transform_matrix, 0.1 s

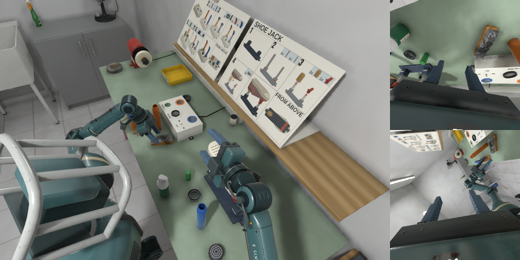R 416 61 1238, 0 99 -16, -39 -15 -91, 65. L 353 410 952, 38 -19 -90, 43 90 -1, 52. Base. Camera 188 -309 1749, 31 62 -72, 90 -44 0
right matrix: 0.922 -0.386 -0.001 0.416 -0.061 -0.147 0.987 0.061 -0.381 -0.911 -0.160 1.238; gripper: 0.065
left matrix: -0.820 0.426 0.382 0.353 0.380 0.905 -0.193 0.410 -0.428 -0.013 -0.904 0.952; gripper: 0.052
base: 0.000 0.000 0.000

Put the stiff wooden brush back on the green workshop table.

right matrix: 0.922 -0.386 -0.001 0.416 -0.061 -0.147 0.987 0.061 -0.381 -0.911 -0.160 1.239
left matrix: -0.817 0.428 0.386 0.353 0.380 0.904 -0.196 0.408 -0.433 -0.014 -0.901 0.953
